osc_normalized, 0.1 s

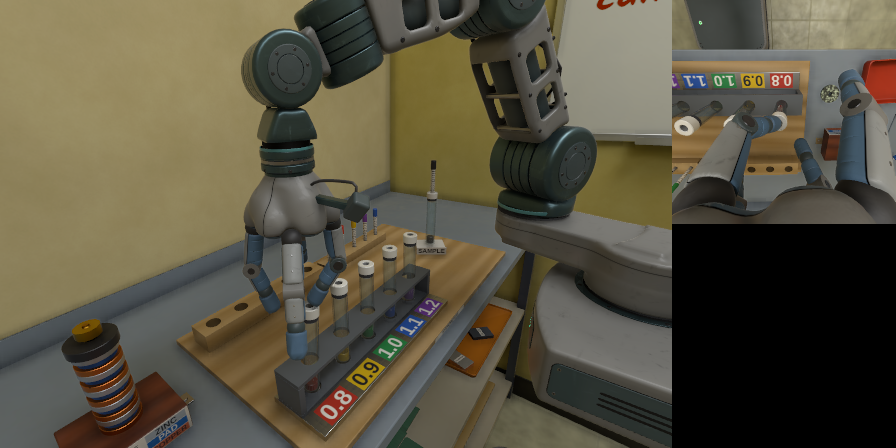R 411 318 186, 1 2 -100, 73 68 2, 34, tips 0 -18 160, 99 0 156, 0 35 166, -104 0 153. Base. Camera 131 575 424, 59 -72 -36, -78 -62 -6

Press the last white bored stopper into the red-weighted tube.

[0.000, 0.000, 0.000, 0.000, 0.000, 0.000, -1.00, 0.000, 0.000, 0.000, 0.000, 0.000, 0.000, 0.000, 0.038, -0.013, 0.018, 0.000, 0.001, 0.000, 0.000, 0.000]
